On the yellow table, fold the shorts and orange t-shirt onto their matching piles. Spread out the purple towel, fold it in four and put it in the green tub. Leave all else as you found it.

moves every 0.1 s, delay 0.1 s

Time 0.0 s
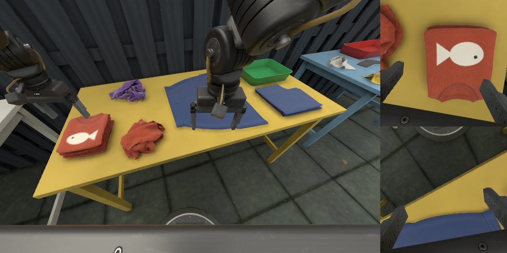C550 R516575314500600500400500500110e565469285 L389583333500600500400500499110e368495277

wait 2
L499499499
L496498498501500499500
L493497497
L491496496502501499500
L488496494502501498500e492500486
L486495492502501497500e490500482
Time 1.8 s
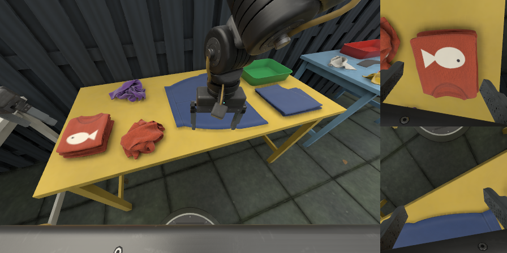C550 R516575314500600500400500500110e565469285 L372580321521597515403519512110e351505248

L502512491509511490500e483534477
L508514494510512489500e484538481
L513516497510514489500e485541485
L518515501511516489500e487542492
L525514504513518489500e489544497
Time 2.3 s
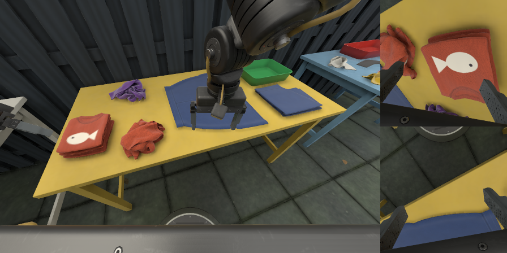C550 R516575314500600500400500500110e565469286 L374587317541588523412532534110e343522237

L531513507514519489500e491544502
L537511510515521489500e493545510
L542507513516522490500e496543518
L546503515517524491500
L551500516518525492500e501536530
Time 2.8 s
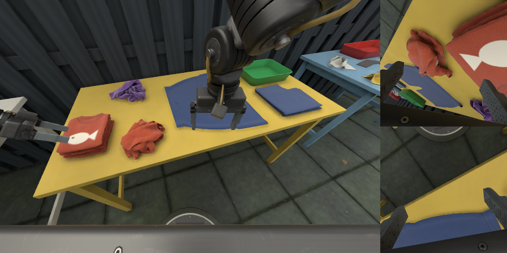C550 R516575314500600500400500500110e565469286 L389593321564572525436534569110e339544240

L553497515519526493500e504530535
L554494514520527495500e507523539
L552496511520528497500e509517543
L549498509519528500500e513510544
L546500507519528503500e515503546
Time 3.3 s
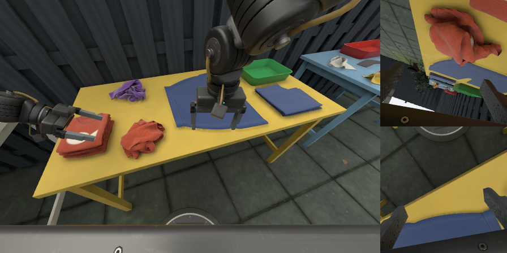C550 R516575314500600500400500500110e565469285 L415591328580559513477511597110e341558258

L542500505519527505500e515495546
L538499503519528507500e518489545
L534498502519528508500e519482544
L530497501519528509500e520475541
L526497501518527510500e522471538
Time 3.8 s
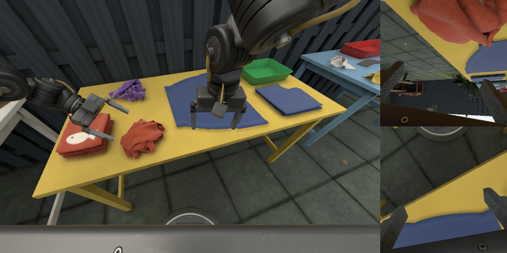C550 R516575314500600500400500500110e565469285 L435591330576564494525480595110e349555280

L520497500517526511500e522468533
L515496501517525512500e522463528
L509496501516524513500e524461524
L505494502515523513500e524460520
L500494503514522514500e523458515
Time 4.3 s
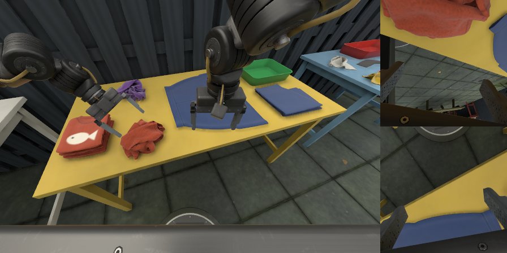C550 R516575314500600500400500500110e564469285 L444590331558580485567464565110e360539296

L496493504513520514500e523459511
L493492504511518514500e522459507
L491490505510517514500e522460504
L489489505509515513500e520462500
L487489505508514513500e519465498
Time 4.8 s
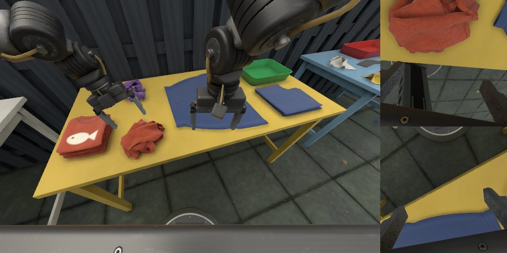C550 R516575314500600500400500500110e564469285 L442586333532594488591473531110e371519301

L486489505507512512500e517468496
L486488505507510511500e516471495
L487488504506509510500e515474494
L488489503505508509500e513478494
L489490503504506508500e512481495
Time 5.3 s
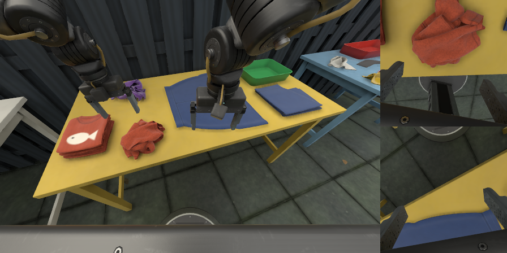C550 R516575314500600500400500500110e564469285 L435581335512599495599489509110e380504299

L491491503503505507500e510485496
L492493502502504506500e508488497
L494495501e506492497
L497497500501501502500
L499499500
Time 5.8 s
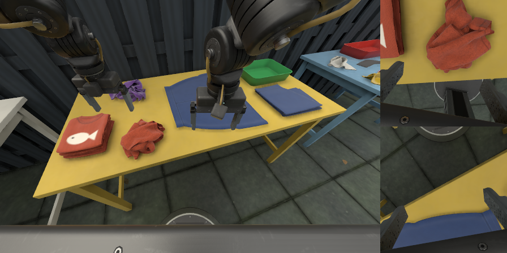C550 R516575314500600500400500500110e564469285 L431577336501600500600499501110e384497297

hold
hold
hold
R501500500500501500500
R502499502500505500500
R503498504501510501500
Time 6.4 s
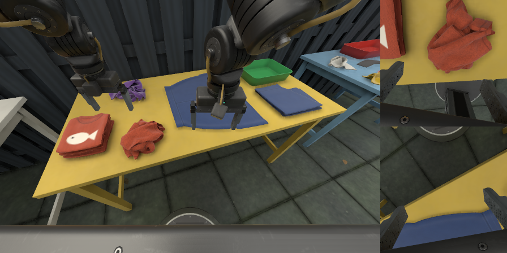C550 R516575314500600500400500501110e565469285 L431577336500600500600500501110e384496296

R505498507501516501500e510503505
R508497510501522501500e514505507
R510497513501528501500e516506508
R512496514501533502500e519507508
R514496515501538502500e521508509
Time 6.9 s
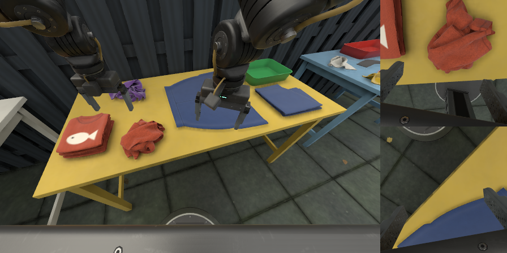C550 R520574319499600502406498535110e570471288 L431577336500600500600500501110e384496296

R517496516501541502500e523509510
R520497518501546503500e525511510
R523498518500549503500e527512509
R526499518499552503500e528514509
R528499517499553502500e528515509
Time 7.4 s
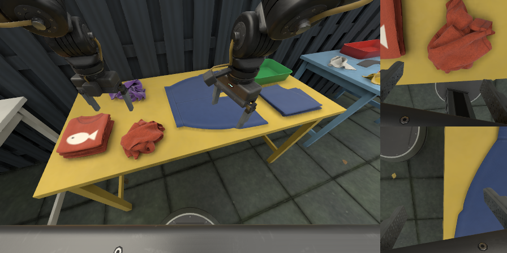C550 R529572327496600504456494590110e582476292 L431577336500600500600500501110e384496296

R530500516499554502500e529517508
R531501514499554502500e528517507
R532502513498554502500e528517506
R533503510498553501500e526517505
R533504508497551501500e525517504
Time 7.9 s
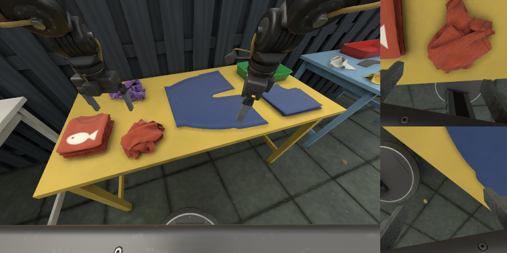C550 R544573334497600505545497589110e596484296 L431577336500600500600500501110e384496296

R532505506497548500500e523517503
R529505505498544500500e521515502
R527506503498539500500e518514501
R524504501498535499500e516512500
R521504500498529499500e513511500
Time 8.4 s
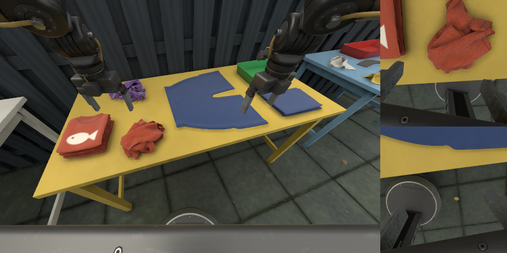C550 R559575337498600502594501533110e607492297 L431577336500600500600500501110e384496296

R517503500498524499500e510509500
R512503500499518499500e508507500
R508502499499511499500
R504501499499505500500
hold
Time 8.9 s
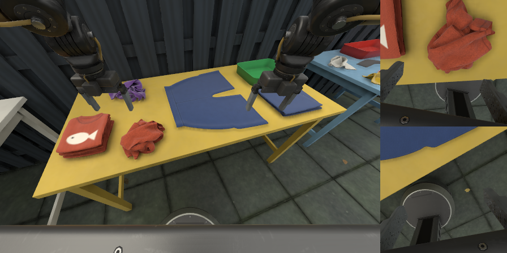C550 R565576337500600500600500501110e612496297 L431576336500600500600500501110e384496296

R500500500
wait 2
B500500499
B501500493
B502500482
B504500469
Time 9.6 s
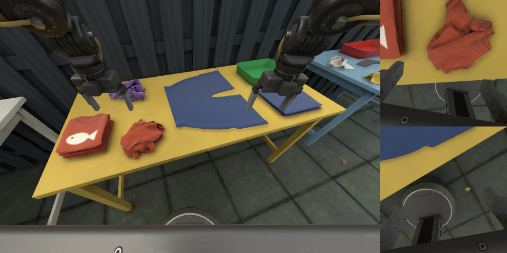C550 R566576337500600500600500501110e613496297 L431577336500600500600500501110e384496296

R502501500 L502500501 B505500457
B506500447
R502500499500501500500 L502499501 B507500439
B509499432
R501499499 L501499500 B509499425
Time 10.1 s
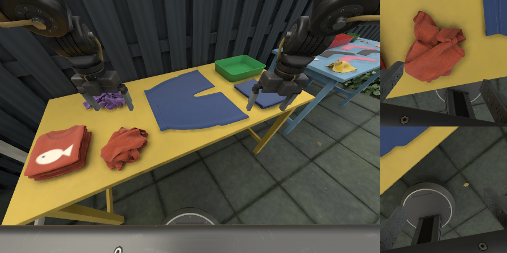C550 R566577337500600500600500500110e613497297 L431577337500600500600500501110e384496296

B509499424
L501500500500501500500 B510499423
B510499424
B509499425
L500500499 B508499432
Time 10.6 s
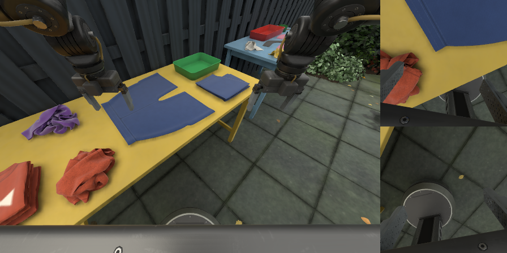C550 R566576337500600500600500500110e613496297 L431576337500600500600500500110e384496297

B508499438
B507500446
R499500500 B505500456
B503500468
R498499500 L498500499500499500500 B502500479
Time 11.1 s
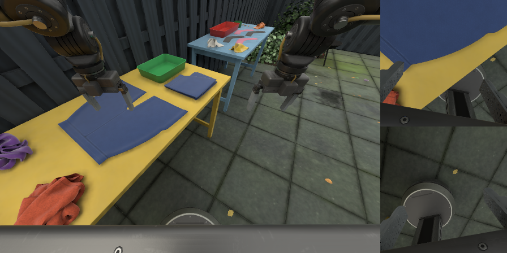C550 R566577337500600500600500500110e612496297 L431576337500600500600500500110e384496296

B502500491
R498500500 L498500499 B506500499
B515500501
R499501502500499500500 B527500501
B538500501
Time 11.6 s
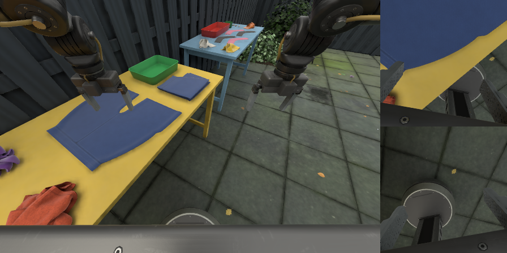C549 R566576337500600500600500500110e612497299 L431576337500600500600500501110e384496298

R501502504 B546500501
B554500500
B560500500
B565500500
B567500500
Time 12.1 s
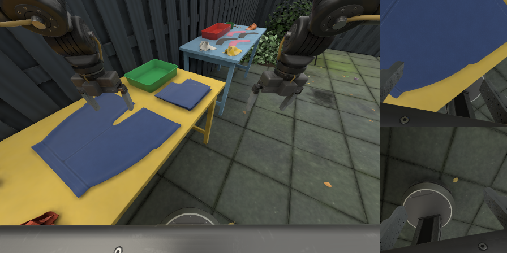C549 R566576337500600500600500501110e613497298 L431576337500600500600500501110e384496297

B568500500
B564500500
B563500500
B557500500
B549500500
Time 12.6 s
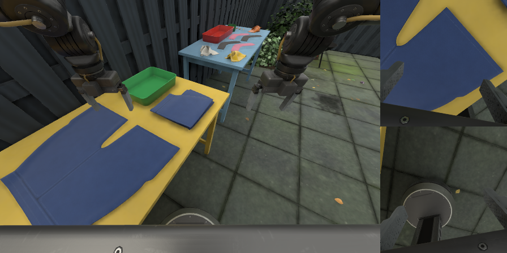C550 R566576337500600500600500501110e612497297 L431576336500600500600500501110e384496296

B541500499
B530500499
B520500500
B509500501
B502500504
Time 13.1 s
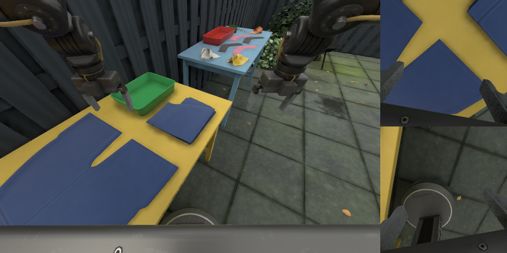C550 R566577337500600499600500501110e612496296 L431577336500600500600500501110e384496296

B500500512
B502500522
R498500501 B503500532
L498501501 B504500541
R498500501 B505500550
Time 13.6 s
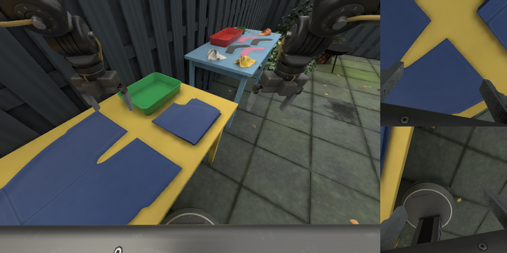C550 R566576337500600500600500501110e612497297 L431576336500600500600500501110e384496297

B506500557
L499500499 B506500564
B507500570
B508500575
R499500500 L499500500 B508501579
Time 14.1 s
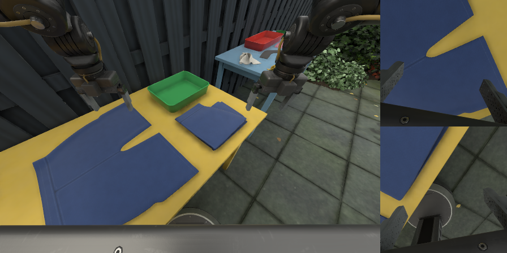C550 R565576337500600500600500501110e612496297 L430576336500600500600500501110e384496296

B508501580
B508501582
B508501582
B508501580
B508501578
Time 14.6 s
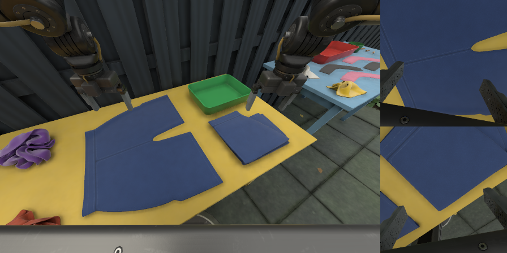C550 R565577337500600500600500501110e612496298 L430576336500600500600500501110e384496296

B508501576
B507500569
B507500564
B506500559
B505500550
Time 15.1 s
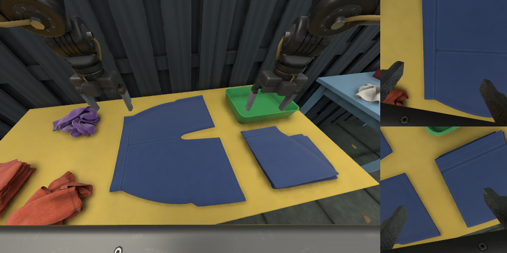C550 R565577337500600500600500501110e612496298 L430577336500600500600500501110e384496296

B504500543
R501499499 B504500533
L502499500 B503500524
R502500500 B502500514
R502501499
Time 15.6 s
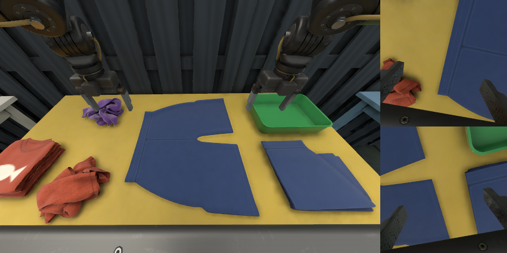C550 R565576337500600500600500501110e612496297 L430576336500600500600500501110e384496296

R502500499 L501500500
hold
hold
hold
R498500507501500500460e495495500 L501501504501500500460
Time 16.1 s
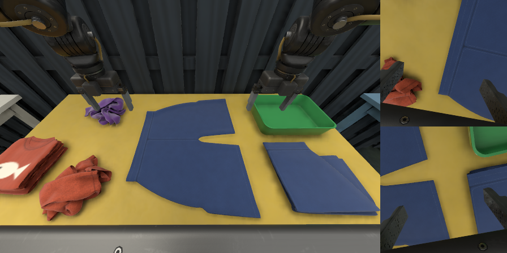C550 R566576337500600500600500501110e612497297 L431576336500600500600500501110e384496296

R496500514503500500460e489492501 L503502509502500500460e505497501
R494501525505500500460e486494505 L504504516504500500460e508498504
R492503533506500500460 L505506522506500500460
R490505540507500500469 L506508526506500500460
R489508545508500500500 L507511529507500500467
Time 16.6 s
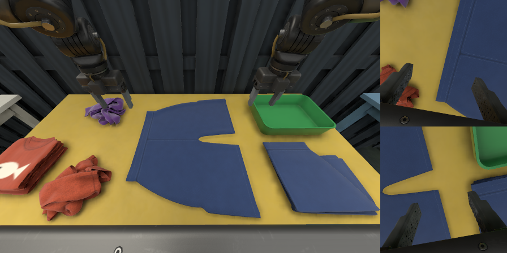C549 R564577346500600505600500501061e608495299 L432578342500600505600500500079e387496298

R489510547509500500500 L507513530508500500500
R489512546509500500500 L507514529508500500500
R489514545509499500500 L507515528508500500500
R489516544509500500500 L506517527507499500500
R489518543508500500500 L506519526507499500500
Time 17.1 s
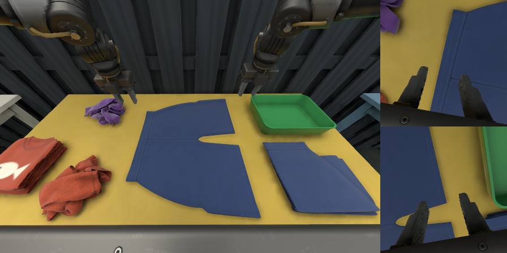C550 R558582367500598518600500501045e598500309 L435584356500599516600500501046e391501305

R490519542508500500500 L506520525507500500500e508511512
R491520540508500500500 L506520525507500500500
R492521539508500500500 L506520524507500500500
R493522537507500500500 L506521523507500500500
R492523537507500500500 L506522522507500500500
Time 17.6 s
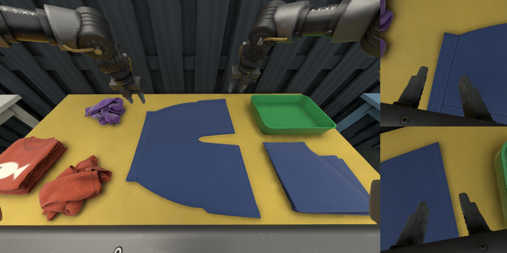C550 R554591387500595530600500501045e589509318 L438594369499596527600500501046e395507311

R493524535507500500500 L505523521506500500500
R493526533507500500500 L505524519506500500500
R495529531506500500500 L505526518506500500500
R494533529506500501500 L505528517505500500500
R495533526505500501500 L504528515504500500500
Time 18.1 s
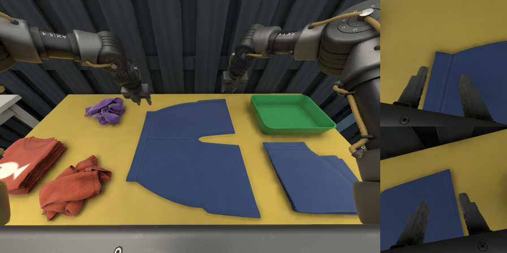C550 R550604404500592539600500501045e580522326 L441606379499593537600500501046e398516317

R497531521504500500500 L503526512504500500500
R498524516503500500500e492528507 L502520509
R498517510503500500500e497523505 L501514505502500500500
R499509505 L501506503
hold
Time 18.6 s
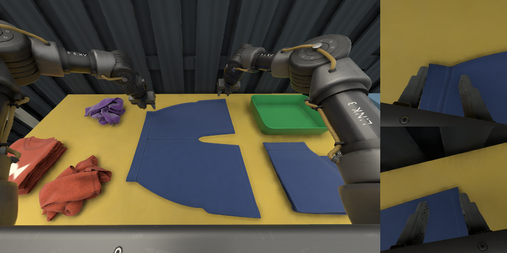C550 R549617414500589545600500501045e575536330 L442617384499591541600500501046e401525321

L500499500501500500500
hold
hold
hold
R500501500
L501501499
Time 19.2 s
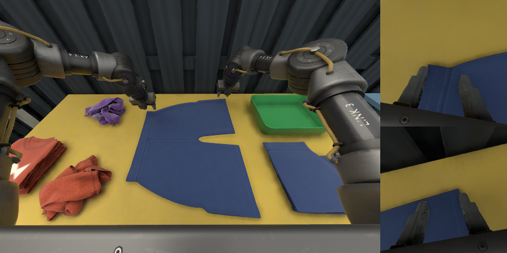C550 R548618414500589546600500501045e575537330 L442618385499591542600500501046e401525322

R499503500 L502503499
R498504501 L502505498
R498506501 L502505499
R498506501 L502506499
R499506501 L503506499
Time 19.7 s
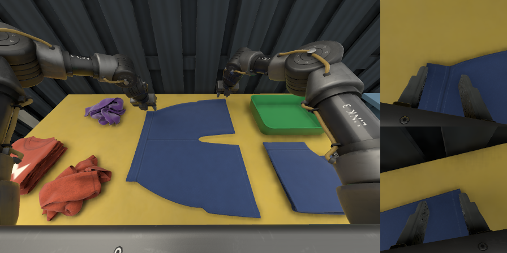C550 R548619415500589545600500501045e574538330 L443619384499591542600500501046e401526322

R499505501 L503506498
R499505501 L502506498
R499506500 L501506499
R500506500 L500506499
R500506500 L500505500
